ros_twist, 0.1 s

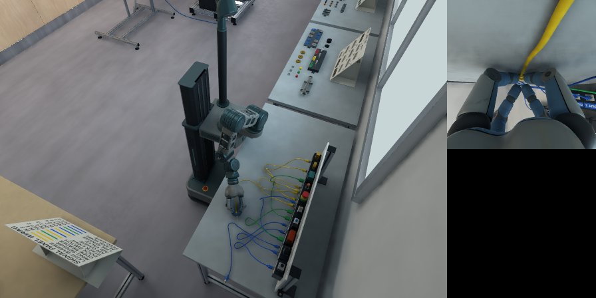R 315 -483 25, 43 -67 -60, 83 3 56, 13, tips 0 -19 157, 19 0 157, 0 13 154, -14 0 154. Base. Camera 497 -1027 1385, -25 54 -81, 91 41 -1

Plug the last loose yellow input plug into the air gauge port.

twist: {linear: {x: -0.004, y: 0.001, z: 0.021}, angular: {x: 0.00, y: 0.00, z: 0.00}}
gripper: {position: 0.000}
thumb: {thumb_x: 0.000, thumb_y: 0.000, thumb_z: 0.000}
index: {index_x: 0.000, index_y: 0.000, index_z: 0.000}
middle: {middle_x: 0.000, middle_y: 0.000, middle_z: 0.000}
ring: {ring_x: 0.000, ring_y: 0.000, ring_z: 0.000}
cmd_vel: {linear: {x: 0.000, y: 0.000}, angular: {z: 0.00}}
